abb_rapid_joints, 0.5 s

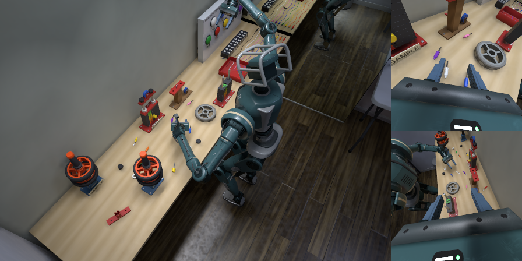R joints 133 53 -108 52 -25 109 -68, 466 -335 518, 2 78 -62, 100 -2 1, 66. L joints 9 62 -22 117 90 -41 143, 442 198 109, 45 -71 -54, -84 -54 0, 53. Torso joints 371. Base. Camera -249 1058 1521, 33 -49 -81, -84 -54 -1
T_ROB_R: MoveAbsJ [132.9,52.9,-107.9,51.6,-25.0,108.6,-68.1], vmax, fine, tool0;
T_ROB_R: g_MoveTo 65.9;
T_ROB_L: MoveAbsJ [8.8,62.4,-22.4,117.3,90.4,-41.4,143.5], vmax, fine, tool0;
T_ROB_L: g_MoveTo 53.0;
Set_torso [371.3];
Set_base [0.0,0.0,0.0];

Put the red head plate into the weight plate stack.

T_ROB_R: MoveAbsJ [120.6,55.1,-106.0,70.4,-22.7,85.2,-70.0], vmax, fine, tool0;
T_ROB_L: MoveAbsJ [8.7,62.3,-22.5,117.3,90.5,-41.4,143.4], vmax, fine, tool0;
Set_base [0.0,-0.2,0.0];
